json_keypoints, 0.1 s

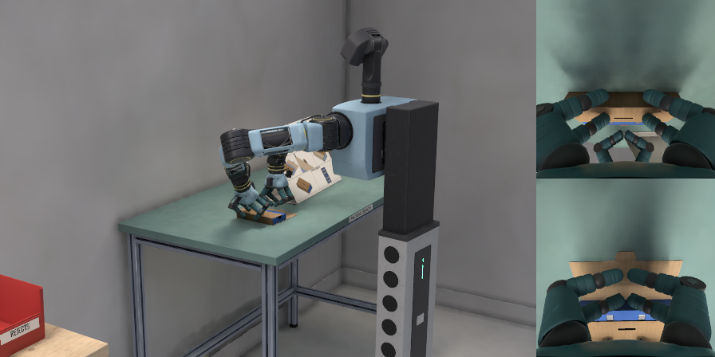R 421 44 879, 0 1 -100, -100 -7 0, 3, tips 19 -10 109, 19 10 109, -19 10 109, -19 -9 109. L 414 179 879, 4 -44 -90, 100 7 0, 37, tips 19 27 111, 19 -27 111, -19 -28 113, -19 30 114. Base. Camera -1290 2094 1684, 63 -74 -25, -76 -65 -1
{"right": {"points": [421.9, 42.6, 999.0, 432.9, 44.4, 879.0, 409.7, 42.9, 879.1], "thumb": [18.6, -9.8, 108.8], "index": [18.6, 9.6, 109.0], "middle": [-18.6, 9.9, 109.1], "ring": [-18.6, -9.4, 109.0]}, "left": {"points": [409.6, 231.9, 986.7, 442.6, 181.2, 879.2, 385.4, 177.0, 879.0], "thumb": [18.6, 26.9, 111.2], "index": [18.6, -26.6, 111.0], "middle": [-18.6, -27.9, 113.3], "ring": [-18.6, 29.5, 113.5]}, "base": [0.0, 0.0, 0.000]}

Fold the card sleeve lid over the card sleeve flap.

{"right": {"points": [421.9, 42.4, 998.4, 433.0, 44.2, 878.4, 409.5, 42.6, 878.5], "thumb": [18.6, -10.3, 108.9], "index": [18.6, 10.0, 109.3], "middle": [-18.6, 10.4, 109.4], "ring": [-18.6, -9.8, 109.4]}, "left": {"points": [408.3, 230.8, 980.9, 441.2, 180.9, 872.9, 384.0, 176.6, 872.7], "thumb": [18.6, 26.2, 111.0], "index": [18.6, -27.3, 111.5], "middle": [-18.6, -33.9, 115.3], "ring": [-18.6, 34.0, 114.0]}}
